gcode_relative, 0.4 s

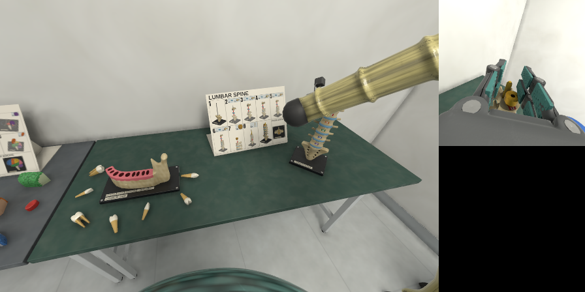R 667 -497 331, 46 -89 -1, -89 -46 0, 34. Base. Head -6 40. Camera 135 -9 581, 76 -8 -65, -10 -99 0

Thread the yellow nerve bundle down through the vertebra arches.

G91 G1 X-2.4 Y4.4 Z25.3 A6.0 B3.0 C0.2 S82.9
